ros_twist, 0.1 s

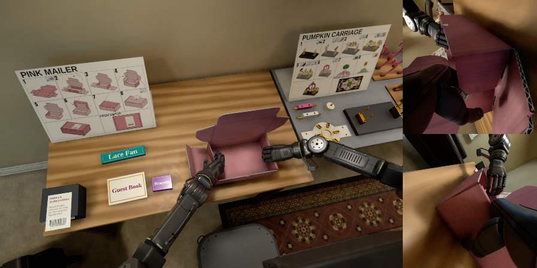R 432 -100 17, 28 26 -92, -7 96 25, 5, tips 10 29 103, 18 47 103, 4 47 104, -11 47 102, -24 51 92. L 454 135 54, 78 3 -62, -5 100 -1, 27, tips 13 -20 105, 18 -60 105, 3 -60 106, -11 -63 101, -24 -59 92. Base. Camera 176 286 925, 41 -14 -90, -20 -98 6

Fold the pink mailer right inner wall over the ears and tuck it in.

right_twist: {linear: {x: 0.003, y: 0.000, z: -0.002}, angular: {x: 0.00, y: 0.00, z: 0.00}}
right_gripper: {position: 0.000}
right_thumb: {thumb_x: 0.000, thumb_y: 0.000, thumb_z: 0.000}
right_index: {index_x: 0.000, index_y: 0.000, index_z: 0.000}
right_middle: {middle_x: 0.000, middle_y: 0.000, middle_z: 0.000}
right_ring: {ring_x: 0.000, ring_y: 0.000, ring_z: 0.000}
right_little: {little_x: 0.000, little_y: 0.000, little_z: 0.000}
left_twist: {linear: {x: 0.006, y: 0.002, z: 0.104}, angular: {x: -0.15, y: 0.70, z: 0.00}}
left_gripper: {position: 0.022}
left_thumb: {thumb_x: 0.000, thumb_y: 0.000, thumb_z: 0.000}
left_index: {index_x: 0.000, index_y: -0.013, index_z: -0.003}
left_middle: {middle_x: 0.000, middle_y: 0.000, middle_z: 0.000}
left_ring: {ring_x: 0.005, ring_y: 0.041, ring_z: 0.008}
left_little: {little_x: 0.000, little_y: 0.000, little_z: 0.000}
cmd_vel: {linear: {x: 0.000, y: 0.000}, angular: {z: 0.00}}
